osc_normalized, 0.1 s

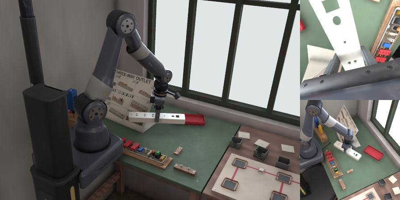R 381 -149 132, -4 8 -100, -89 -46 0, 57. Base. Camera -794 -747 882, 78 43 -45, 49 -87 3

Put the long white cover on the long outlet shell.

[-0.123, 0.011, -0.065, -0.001, -0.004, -0.176, 0.03, 0.000, 0.000, 0.000]
